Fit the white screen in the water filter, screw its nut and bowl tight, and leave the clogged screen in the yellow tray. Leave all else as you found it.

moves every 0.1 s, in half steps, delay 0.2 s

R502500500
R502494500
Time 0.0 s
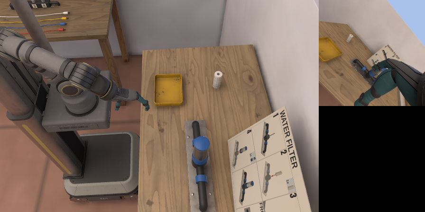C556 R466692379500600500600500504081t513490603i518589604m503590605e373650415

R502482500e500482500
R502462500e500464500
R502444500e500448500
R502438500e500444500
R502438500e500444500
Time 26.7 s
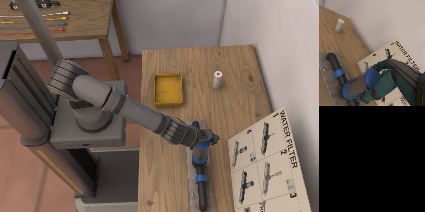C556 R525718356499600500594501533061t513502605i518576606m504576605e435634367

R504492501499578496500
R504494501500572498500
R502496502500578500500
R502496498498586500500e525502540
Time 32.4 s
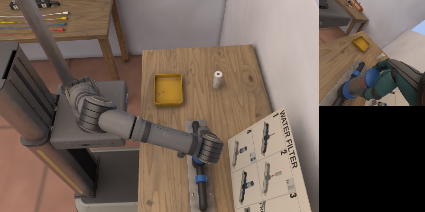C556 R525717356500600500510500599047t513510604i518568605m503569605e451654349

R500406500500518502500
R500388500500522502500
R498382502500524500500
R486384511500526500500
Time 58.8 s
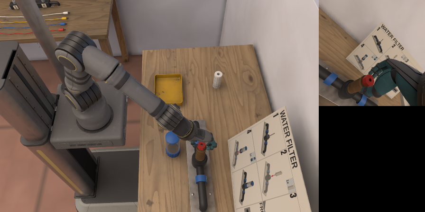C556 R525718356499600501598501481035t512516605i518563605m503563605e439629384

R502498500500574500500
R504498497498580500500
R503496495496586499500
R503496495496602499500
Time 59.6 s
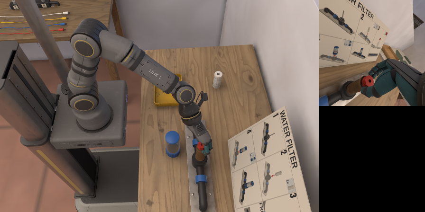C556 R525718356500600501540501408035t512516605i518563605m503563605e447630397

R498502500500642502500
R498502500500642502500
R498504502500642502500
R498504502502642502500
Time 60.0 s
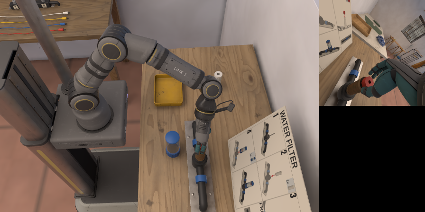C556 R525718355501600500459500409035t512516605i518563605m503563605e464640400

R498504502502640500500
R498504500502640500500
R498504500502636500500t500503500i500497500m500498500
R498502500504600501500t500506500i500495500m500495500
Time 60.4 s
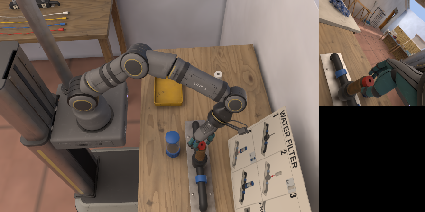C556 R525718355501600499405500469035t512516605i518563605m503563605e477655394

Rt500506500i500494500m500495500
Rt500506500i500494500m500495500
Ri500494500m500495500
Rt500501500i500499500m500495500
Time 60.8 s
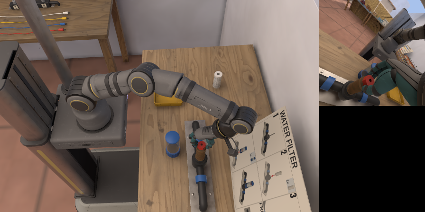C556 R525718355500600499404500529028t513519605i518559605m503560605e481663385

Rt500503499i500497499m500499500
Rt501511497i500492498m500498499
R500500500500496500500t502519494i499487496m500496498
R500500500500458500500t502522493i499486495m500494497
R500500498500414500500i499486495
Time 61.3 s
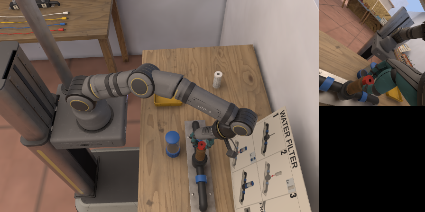C556 R525718356500600500405500532022t513521605i518556606m503556605e481663384

R502500500500378500500i500485495
R502498500500362500500t502523492i500484495m501494498
R502498500500358500500
R502498498498356500500e427410550
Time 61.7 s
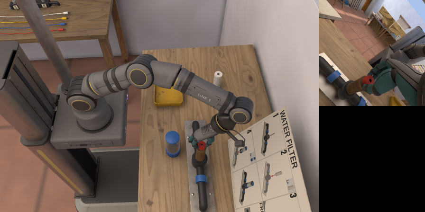C556 R525719355500600500400500495021t513522605i518556605m503555605e480659390

R502498498498356500500
R502498500498358500500
R502498500500358500500
R502500500500358500500
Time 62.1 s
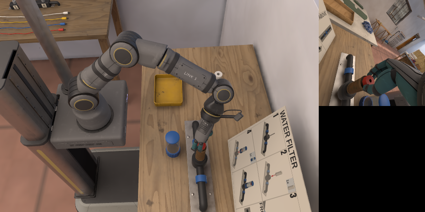C556 R525718355500600500446500416021t511522605i519555605m504555605e469645400

R502500500500358500500
R502500502500360500500t505524492
R502500502500374500500
R500500502502392500500
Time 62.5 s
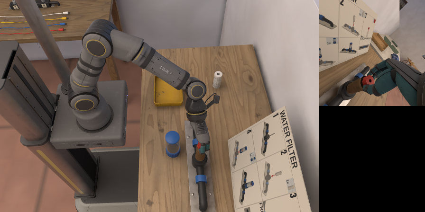C556 R525718356499600500526500403021t511522605i519555605m504555605e452633399

R500500502502406500500
R500500502500416500500
R502500500500424498500
R502500500500430498500
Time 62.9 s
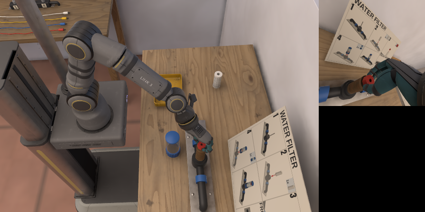C556 R525718356499600501579501438020t512523605i519555606m504555605e442629393

R502500500500434500500e488504449
R502502500500426500500
R500500500500412500500
R502500502502396500500
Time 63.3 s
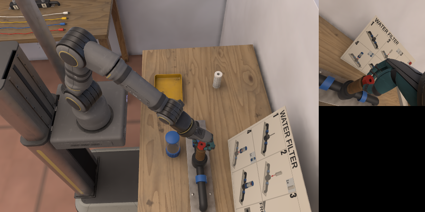C556 R525718356499600500597501475020t512523605i519555606m504555605e439628387

R502500502502380500500
R500500502502368500500
R500500502502360500500
R500500502502356500500
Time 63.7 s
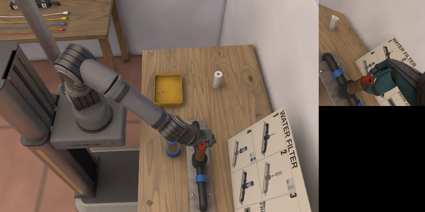C556 R525718356499600500594501534021t513522605i519555606m504555605e439632374

R498500500500356500500
R498500500500356502500
R498502500498358502500
R498502500498358502500
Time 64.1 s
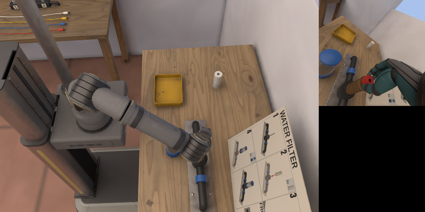C556 R525718356501600500548500588020t514522605i519555606m504554605e448643359

R498502498498358502500
R498502498498356502500
R500500498497356505500
R500500498496362503500t502519494i498487496m500496499e562528563
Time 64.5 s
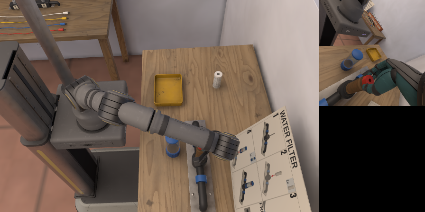C556 R525718356502600501467500594020t514522605i519555606m504554605e463657356

R500500498495400503500t501507499i499495499m500498500
R500500498496446503500t500499500i501500500m500501500
R500500498t500499500i501501500
Rt500498500i500501500m500502500
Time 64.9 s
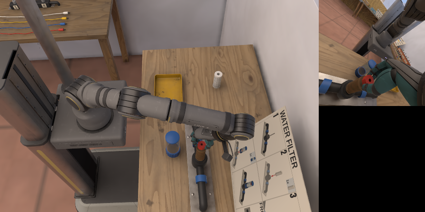C556 R525718356501600501409501540022t514521605i518556606m503555605e474664364

R500498498t500498500i500502500m500503500
R500496498498506500500t500495500i500505500m500506500
R500496500498544500500t499495500i500506500m500507500
R500498500498588500500t499497499i499504499m500504500
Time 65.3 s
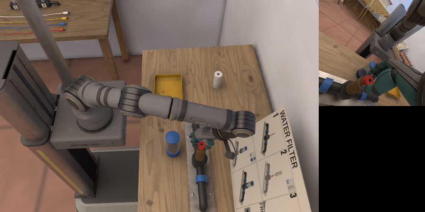C556 R525718356500600501407500537027t514519605i519558606m503558605e474664366

R498500500500624500500i499501499e458468464
R498500500502638500500
R498498502502642500500
R500496502502642500500t499501500
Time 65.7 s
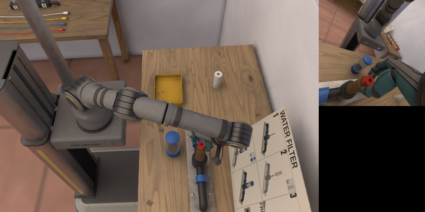C556 R525718356500600499436501576035t513515604i518563605m503563605e471662362

R500498502502642500500
R500498502502644500500
R500498500500644500500
R500498498500644500500
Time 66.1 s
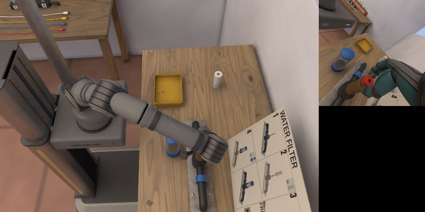C556 R525718356500600500513500599034t513516604i518563605m503563605e458650359

R502500498500642498500
R502500498500642498500
R500500498500632498500
R500500500500622500500
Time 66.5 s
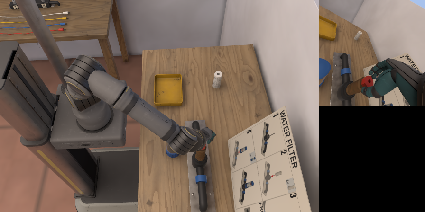C556 R525718356500600500582500557034t512516604i518563605m503563605e445636368

R500500498498608500500
R502498500498592498500
R502496502498578498500
R502496502500568498500
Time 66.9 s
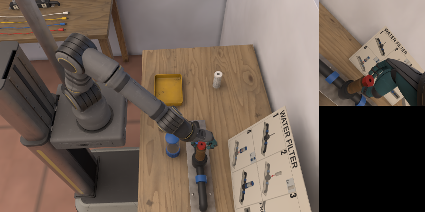C556 R525718356498600500599502490034t512516604i518563605m503563605e439629382

R502498502500566498500e512498547
R502500500500572498500
R504500499498578500500
R503496495498582500500
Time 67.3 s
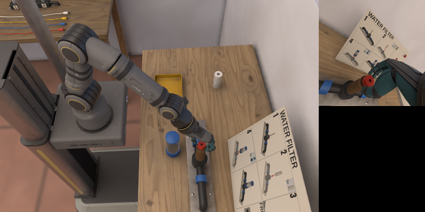C556 R525718356499600501587501451034t512516604i518563605m503563605e439628390

R503496495498596500500
R503498495498614498500
R502498498498632500500
R502500498498640500500
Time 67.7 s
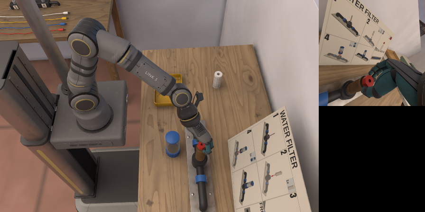C556 R525718356500600501553501415034t512516604i518563605m503563605e444629396

R500500500498642502500
R498502500498642502500
R498502502500642502500
R498504502502642500500
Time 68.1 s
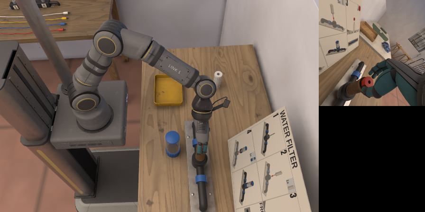C556 R525717355501600500485500401034t512516604i518563605m503563605e459637403

R498504502502642500500
R498506500502642502500
R498506500504642501500
R498506500504640501500
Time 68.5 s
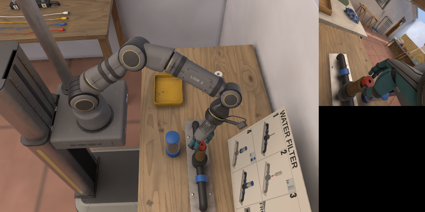C556 R525717355501600499417500445034t512516604i518563605m503563605e474651401

R498502500504612499500t500504500i500496500m500495500e515540423
R498500500504566501500
Rt500504500i500496500m500495500
Rt500504500i500496500m500495500
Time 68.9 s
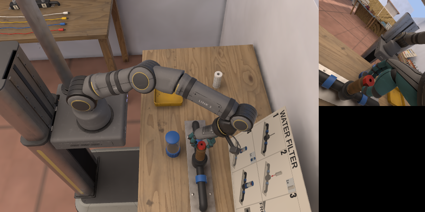C556 R525718356500600499404500526030t512518604i518561605m503560605e482663388

Ri500496500m500495500
Rt500499500i500496500m500495500
Rt500505499i500498499m500499499
Rt501513497i499493498m500497498
R502500498500472500500t502521493i499489496m500495497
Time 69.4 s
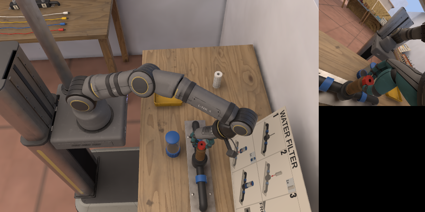C556 R525718356500600500405500532024t513520604i518557605m503555606e481664385

R502500498500428498500t502521493i499488496m501493497
R500500498500388498500i500486496m501492498
R500498498498366500500
R502498498498360500500
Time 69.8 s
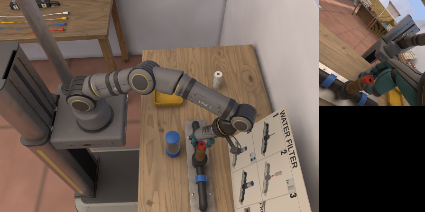C556 R525718356500600500402500518021t512523604i517557605m503555605e481663387

R502498498498360502500i499487496m500493497
R502498498500360500500
R504498499500360500500
R502498500500358500500
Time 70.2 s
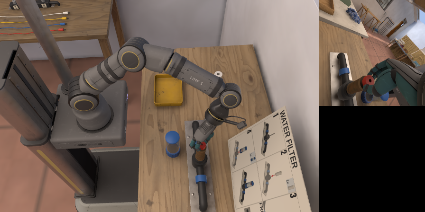C556 R525718356500600500424500435021t512522604i518555605m503555605e474651400

R502500500498360500500
R502500502500360500500
R502500502500360500500t504522493i499488496
R502500502500368500500
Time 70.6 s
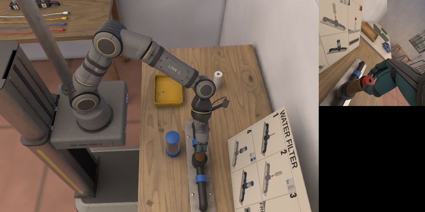C556 R525718355500600500497500400021t512522604i518555605m503554605e458637403

R502500502500384500500
R502500502502398500500
R502500502502410500500e466490454
R502500502500422498500
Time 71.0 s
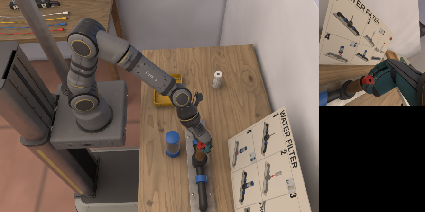C556 R525718356499600500566501425021t513522604i517556605m503554605e444630396

R502500500498430498500t502520494
R500500500498434500500
R500502500500430500500
R500502500502418500500
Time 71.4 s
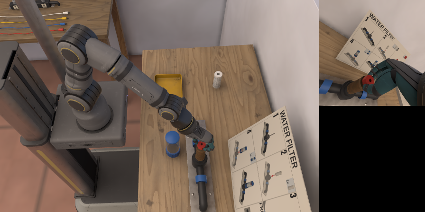C556 R525718356500600500592500462021t513523604i517556605m503555605e439628389

R502500502502404500500e506516429
R502500502502388500500
R500498502502374500500
R500498502502366500500
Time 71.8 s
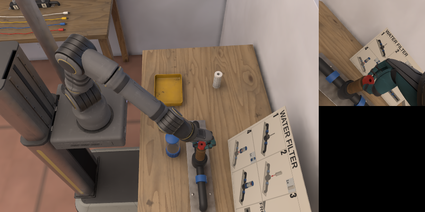C556 R525718356499600500600501509021t513523604i517556605m503555605e439630381

R500496502502360500500
R500496500500358500500
R498496500500358500500
R498496500500358500500
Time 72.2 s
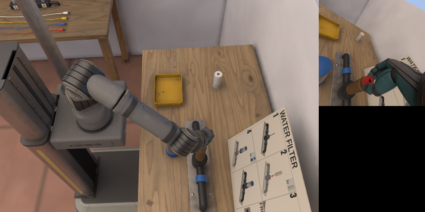C556 R525718356500600500565500576021t513522605i517556605m503554605e444637366

R498496500500360502500
R500500498498388502500
R500502498499432504500
hold
